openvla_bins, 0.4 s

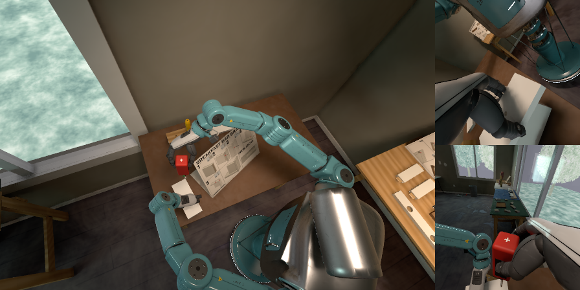R -126 70 720, -6 88 48, -100 -4 -5, 35, tips 12 22 124, 19 72 126, 3 73 126. L -143 275 962, -16 30 94, -96 18 -22, 72, tips 15 -7 125, 21 -97 126, 4 -92 125. Base. Camera 1910, 7 -45 -89

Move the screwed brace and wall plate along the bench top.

128 128 128 128 128 128 54 128 128 128 128 128 128 128 128 128 130 128 128 128 120 112 153 128 128 128 128 128 128 128 128 128 128 128 128
